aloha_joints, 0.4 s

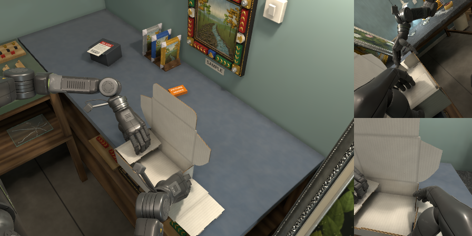R joints 21 38 -34 117 31 -58 64, 465 -109 70, 10 56 -82, 99 -10 5, 96, tips 16 -9 123, 23 106 124, 3 106 125, -13 107 121, -28 104 102. L joints 63 40 -71 85 109 -59 -62, 471 89 71, -1 -20 -98, 2 98 -20, 58, tips 15 -9 124, 21 -82 125, 4 -83 125, -12 -83 122, -28 -86 109. Torso joints 306. Base. Camera 131 -577 928, 45 55 -70, 78 -63 0
[1.092, 0.692, -1.239, 1.483, 1.910, -1.029, -1.083, 0.61, 0.015, -0.009, 0.124, 0.021, -0.082, 0.125, 0.004, -0.083, 0.125, -0.012, -0.083, 0.122, -0.028, -0.086, 0.109, 0.367, 0.665, -0.588, 2.044, 0.537, -1.005, 1.113, 1.00, 0.016, -0.009, 0.123, 0.023, 0.106, 0.124, 0.003, 0.106, 0.125, -0.013, 0.107, 0.121, -0.028, 0.104, 0.102, 0.306, 0.000, 0.000, 0.000]

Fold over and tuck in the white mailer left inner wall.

[1.090, 0.682, -1.250, 1.473, 1.890, -1.026, -1.081, 0.59, 0.014, -0.011, 0.125, 0.020, -0.082, 0.125, 0.004, -0.083, 0.125, -0.012, -0.084, 0.122, -0.028, -0.085, 0.109, 0.370, 0.664, -0.588, 2.036, 0.550, -1.007, 1.113, 0.88, 0.015, -0.007, 0.124, 0.013, 0.114, 0.119, 0.009, 0.096, 0.126, -0.013, 0.107, 0.121, -0.028, 0.105, 0.102, 0.306, 0.000, 0.000, 0.000]
